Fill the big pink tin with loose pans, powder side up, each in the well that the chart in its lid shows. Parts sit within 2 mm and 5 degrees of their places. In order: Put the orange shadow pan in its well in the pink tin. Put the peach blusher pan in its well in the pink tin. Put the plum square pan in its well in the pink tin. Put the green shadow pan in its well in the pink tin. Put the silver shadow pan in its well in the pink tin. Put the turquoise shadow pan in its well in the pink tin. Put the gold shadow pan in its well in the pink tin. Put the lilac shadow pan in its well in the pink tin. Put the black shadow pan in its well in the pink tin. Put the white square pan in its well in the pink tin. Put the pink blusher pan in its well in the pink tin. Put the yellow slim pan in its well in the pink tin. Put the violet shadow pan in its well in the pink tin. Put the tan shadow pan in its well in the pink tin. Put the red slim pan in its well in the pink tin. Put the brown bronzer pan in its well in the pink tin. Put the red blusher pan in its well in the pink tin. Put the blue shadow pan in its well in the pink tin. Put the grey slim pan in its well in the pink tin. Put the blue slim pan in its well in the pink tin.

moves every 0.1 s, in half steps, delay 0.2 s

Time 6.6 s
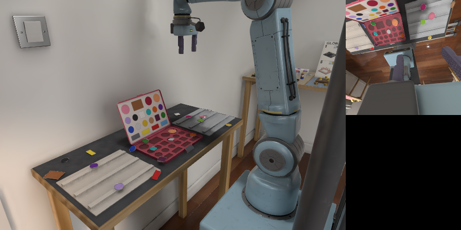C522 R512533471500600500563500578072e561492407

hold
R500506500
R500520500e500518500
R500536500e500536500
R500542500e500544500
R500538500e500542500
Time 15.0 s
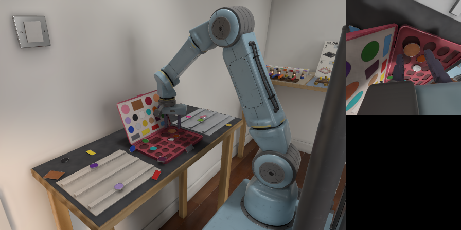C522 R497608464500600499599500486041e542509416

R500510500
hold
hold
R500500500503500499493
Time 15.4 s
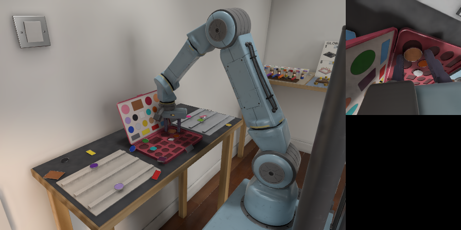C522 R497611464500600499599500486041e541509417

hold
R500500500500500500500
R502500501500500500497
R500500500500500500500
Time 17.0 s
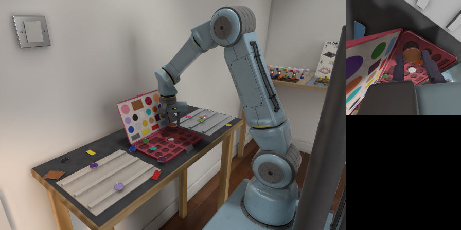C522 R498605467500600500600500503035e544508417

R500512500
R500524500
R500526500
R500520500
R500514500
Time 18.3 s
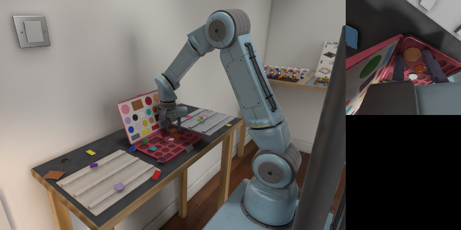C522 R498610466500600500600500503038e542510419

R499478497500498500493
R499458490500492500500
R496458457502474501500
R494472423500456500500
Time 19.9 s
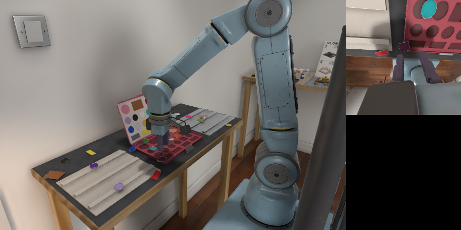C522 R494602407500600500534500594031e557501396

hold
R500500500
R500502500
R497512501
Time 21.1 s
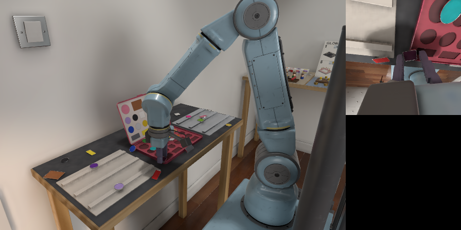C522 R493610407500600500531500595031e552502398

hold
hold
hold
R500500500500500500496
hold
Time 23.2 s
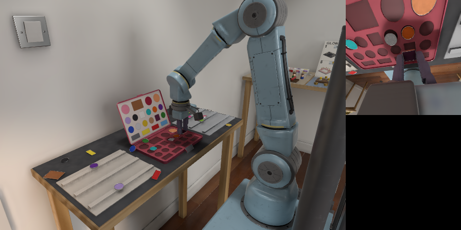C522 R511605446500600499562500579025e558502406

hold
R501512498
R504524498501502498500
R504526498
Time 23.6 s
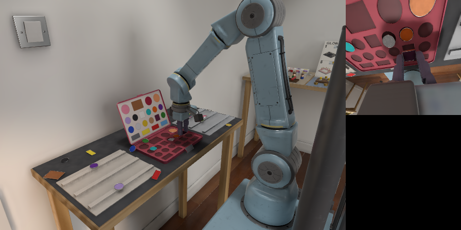C522 R511606446500600500562500579025e558502406

R501520498
R500514500
R500510500500500500510
R500506500500500500503
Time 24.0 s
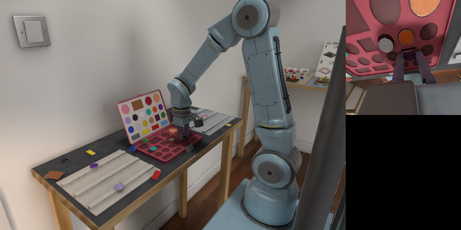C522 R511611446501600500562499578025e555503408

R500502500
R500498500
R498496499
R498496499
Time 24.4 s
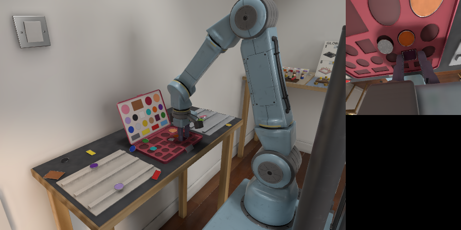C522 R511611446501600500562499578028e555503408

hold
hold
R498478499502500501503
R489458498502500504500
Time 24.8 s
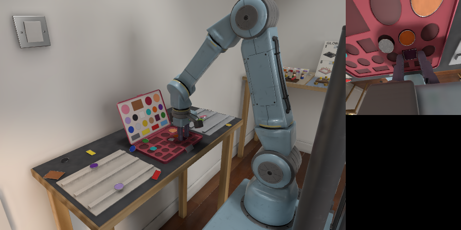C522 R511611446501600500562499578028e555503408

R457458490505500508500
R422472484509500513500
R401482478512500515500
R393488478513500517500
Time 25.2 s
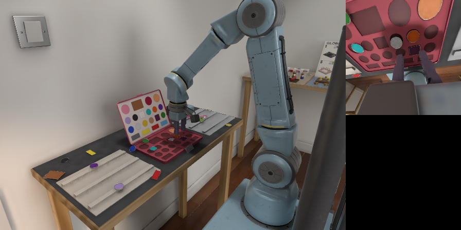C522 R502603444495600504562500578031e557502405

R393494478513500517500
R404498480511500516500
R433510486507500511500
R464522494505500508500
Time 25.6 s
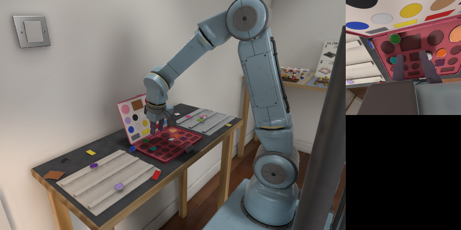C522 R480601439484598513562500578031e549504404

R484518499
hold
hold
hold
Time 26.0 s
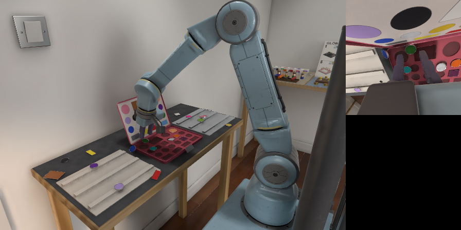C522 R475604439480597515562500578031e545505405

R501512503
R499524506499500497500
R499526506
R498520503
R499514502
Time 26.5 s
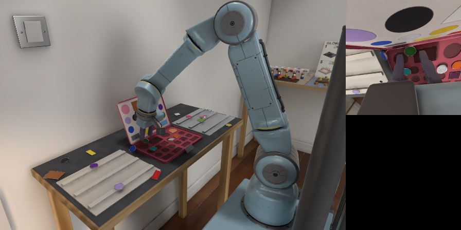C522 R475607439482597515562500578031e542507406

R499510502500500500492
R500504500
hold
hold
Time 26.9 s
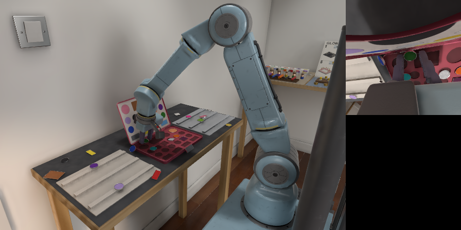C522 R474610440481597515562500578025e540507407

R501498498
R503484499500500500497
R509470501500496500500
R529464506500482496500
R551470513502468489500
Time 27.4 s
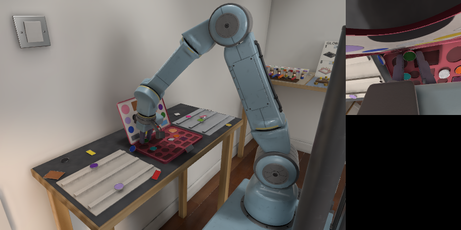C522 R475608440481597515562500579025e543506406

R573480520501456484500
R581492525499446483500
R586496528498442485500
R589496528498440485500
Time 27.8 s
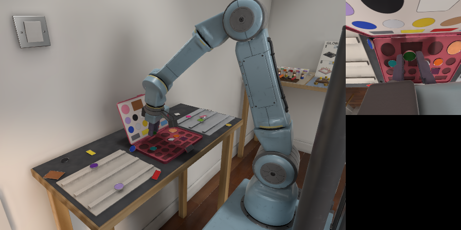C522 R487602443487598511539495592025e553503407

R589496528498440485500
R588498529495440485500
R578500526494444487500
R569504522495452490500
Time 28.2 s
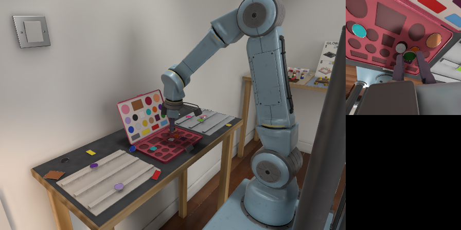C522 R506602449494600505495495600025e561501406

R550514515497466493500
R528522508498482496500
R510518504
R502506501500498500500
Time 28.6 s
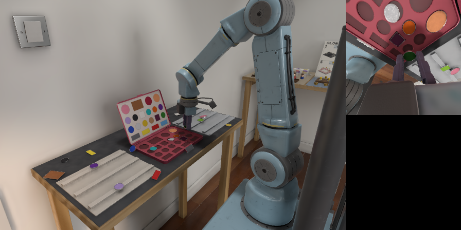C522 R520604453500600500465500594025e563501407

hold
hold
R499512497
R499522494
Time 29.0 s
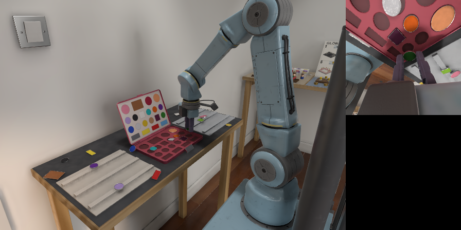C522 R520605453500600500463500593025e563501408

R499526497
R501520498
R500514500
R498510499500500500503
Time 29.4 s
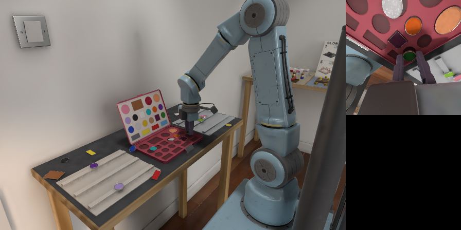C522 R520609452500600500463500593025e561502410

hold
hold
R501498498
R501496498
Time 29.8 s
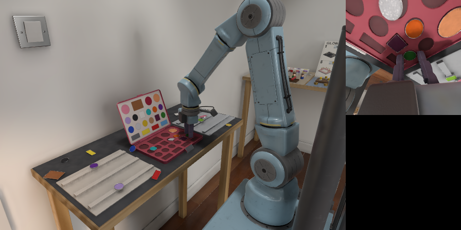C522 R520611452500600500463500593028e560502411

R501496498
hold
hold
R500480500502502501503
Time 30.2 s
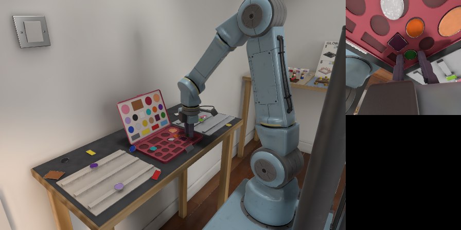C522 R520610452500600500463500593028e561502410

R497462501502506501500
R488460497502522501500
R475472494503542502500
R468484491505556503500
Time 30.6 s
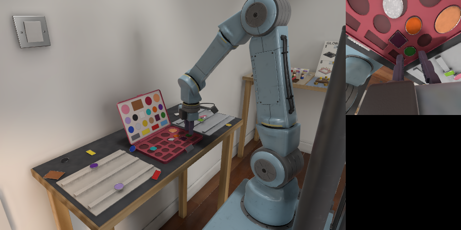C522 R520605452500600501467499594031e563501407

R464492489506560506500
R463498491505562508500
R466498490505562508500
R463498491503564507500
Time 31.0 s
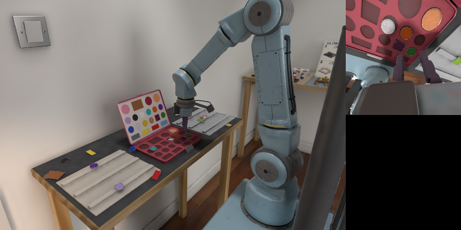C522 R513602450497600505508495600031e562501405

R464496489502564508500
R464496489503562511500
R464496489503562511500
R466498490503560511500
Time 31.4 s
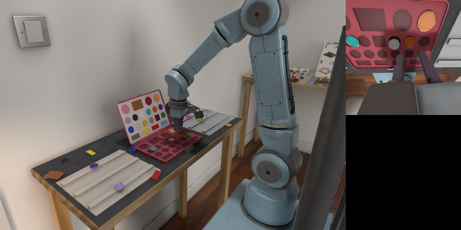C522 R505601448495599509552495585031e560501404

R472502492502552508500
R481514493500536507500
R490524496500520504500
R497518498
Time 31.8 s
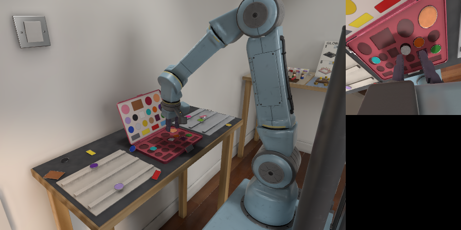C522 R498601446492599514582498557031e557502404

R498508499500502500500
hold
hold
R502512501498500499500
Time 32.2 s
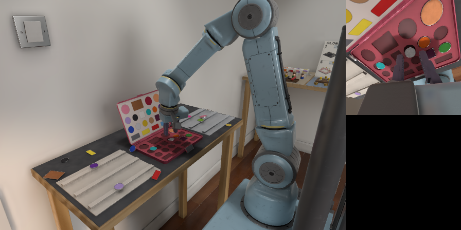C522 R497605445492599514585499552031e555502405

R500524500
R500526500498500499500
R501520498498500499500
R501514498
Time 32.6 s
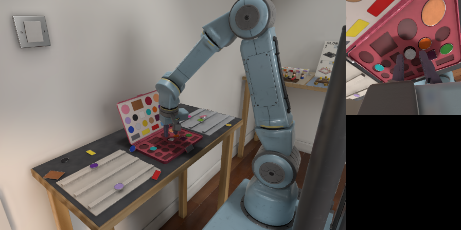C522 R497608446493599513585499552031e552503407

R500510500
hold
hold
R500500500500500500493
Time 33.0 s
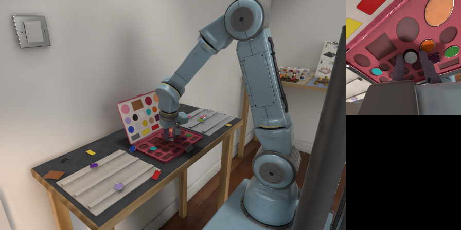C522 R497611445493599513585499552031e551504408

hold
hold
hold
R500500500500500500497
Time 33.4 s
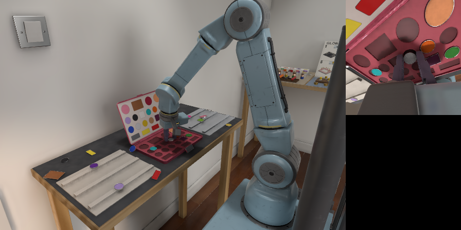C522 R497611445493599513585499552025e551504408

hold
R500498500
R498482499
R496464495502498501500
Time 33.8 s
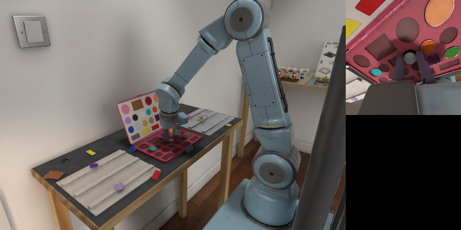C522 R497611445493599513585499552025e551504408

R492458471508496505500
R486466444514492511500
R484476424519490514500
R484488424519490514500
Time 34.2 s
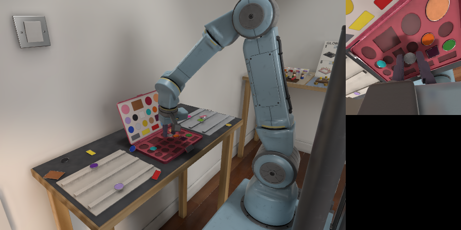C522 R496603439488598518583500555025e558501401

R488506440512492510500
R492522467507496504500
R496520488503500502500
hold
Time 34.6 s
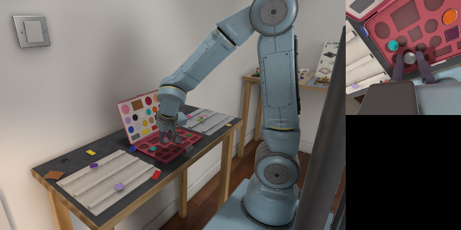C522 R493604427480594527580500559025e560500396

hold
R502500501
R502502501
R500512500502500497500
R500520500503500495500
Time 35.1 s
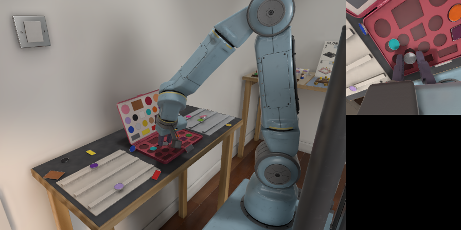C522 R493605427480594528581500559025e560501396

R500522500503500495500
R500520500
R500514500
R500508500500500500503
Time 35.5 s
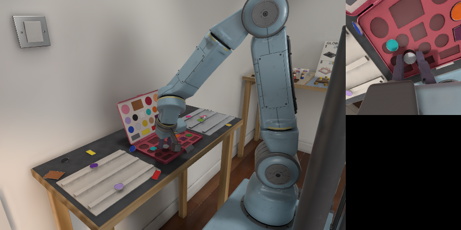C522 R493609427482594530581496559025e555501397

R500504500
hold
R500498500
R498494499
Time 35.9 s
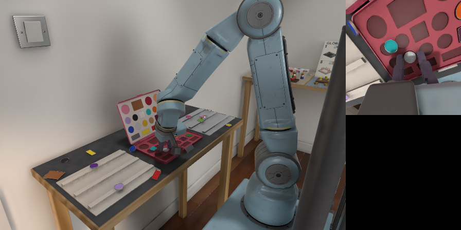C522 R493610427483594530580496559028e554502397

hold
hold
hold
R498484499500500500503
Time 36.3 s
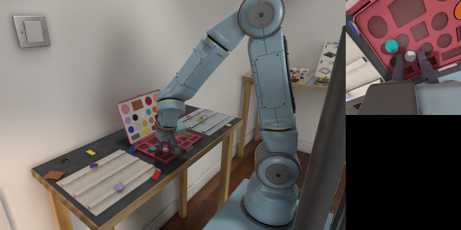C522 R493610427483594530581496559028e555502397

R494470501497500498500
R483468501485504490500
R468476501472508485500
R460486501466510483500
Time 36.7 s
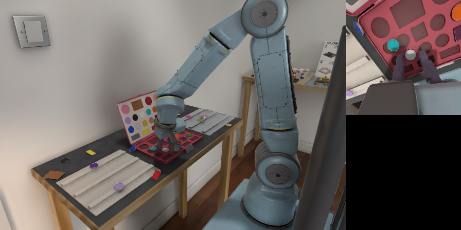C522 R492605427484595528581496559031e557501397

R461494499466508483500
R468506499474506486500
R481514500484504492500
R493512500493502496500
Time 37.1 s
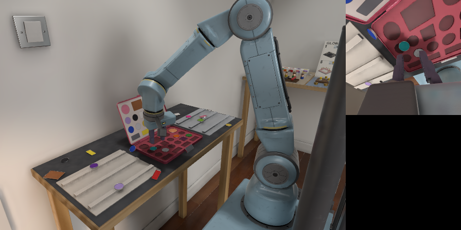C522 R484603427497600505584500554031e547505404

hold
hold
hold
R501512503
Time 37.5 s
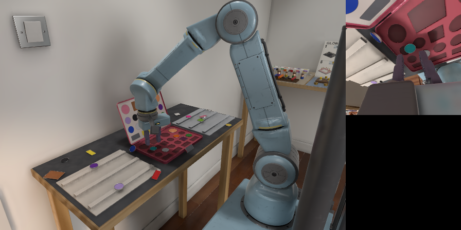C522 R482605427500600500585500553031e544506406

R501524503
R499528502
R500522500
R500516500
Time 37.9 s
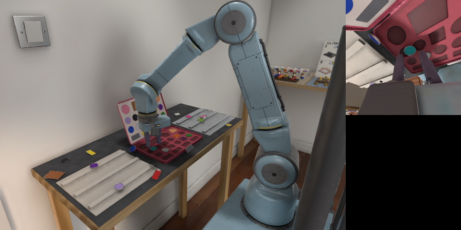C522 R482608427500600500585500553031e542507407

R500510500
hold
hold
R500500500500500500493
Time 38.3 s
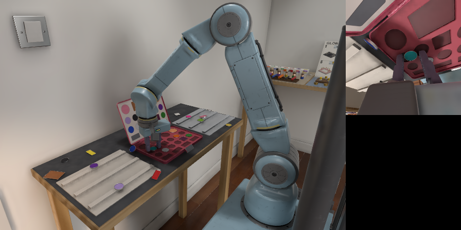C522 R482611427500600500585500553031e541507407

hold
hold
hold
R500500500500500500497
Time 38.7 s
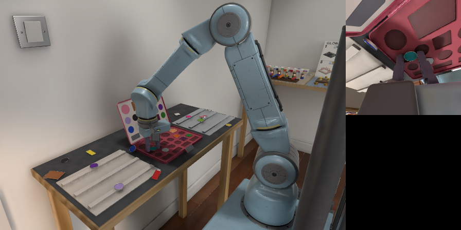C522 R482611427500600500585500553025e541507407

hold
R500498500
R502484501
R504470505500502500500
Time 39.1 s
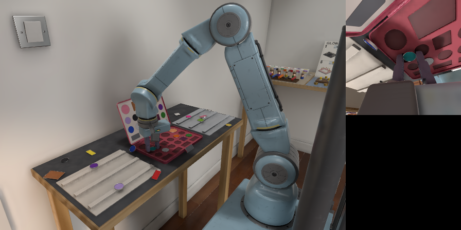C522 R482611427500600500585500553025e541507407

R513464517500510500500
R525466535500518500500
R540474556500526500500
R548486566500532500500
